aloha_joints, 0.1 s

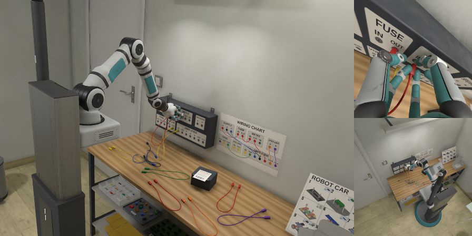R joints -14 49 101 31 -28 90, 784 121 1038, 83 -4 -56, -23 -94 -26, 40, tips 0 -36 147, 22 -7 147, 21 29 147, 2 12 145, -5 -10 144. Torso joints 837. Base. Camera -544 -1134 1688, 68 65 -34, 71 -70 9
[-0.249, 0.851, 1.757, 0.547, -0.489, 1.574, 0.25, 0.000, -0.036, 0.147, 0.022, -0.007, 0.147, 0.021, 0.029, 0.147, 0.002, 0.012, 0.145, -0.005, -0.010, 0.144, 0.837, 0.000, 0.000, 0.000]

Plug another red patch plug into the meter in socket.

[-0.247, 0.859, 1.739, 0.555, -0.482, 1.562, 0.16, 0.000, -0.036, 0.147, 0.022, -0.007, 0.147, 0.021, 0.029, 0.147, 0.000, -0.003, 0.140, 0.002, 0.004, 0.138, 0.837, 0.000, 0.000, 0.000]
